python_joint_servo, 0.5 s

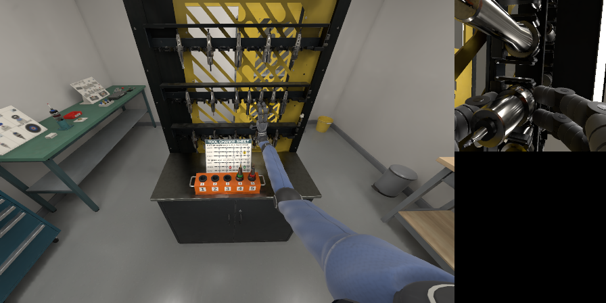R joints 46 9 2 44 -12 75 -9, 1089 -360 461, 27 10 96, -96 10 26, 39, tips 0 -49 178, 15 12 173, -15 14 173. Torso joints 866. Base. Camera 156 -18 843, 77 -10 -63, -13 -99 0
arm.servo_j([0.794, 0.164, 0.034, 0.772, -0.216, 1.316, -0.154])
arm.gripper.move(0.039)
arm.move_thumb(0.000, -0.049, 0.178)
arm.move_index(0.015, 0.012, 0.173)
arm.move_middle(-0.015, 0.014, 0.173)
torso.move(0.866)
base.move(0.000, 0.000, 0.000)

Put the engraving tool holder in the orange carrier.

arm.servo_j([0.750, 0.160, 0.049, 0.874, -0.217, 1.339, -0.159])
arm.gripper.move(0.000)
arm.move_thumb(0.000, -0.006, 0.166)
arm.move_index(0.015, 0.011, 0.173)
arm.move_middle(-0.015, 0.012, 0.173)
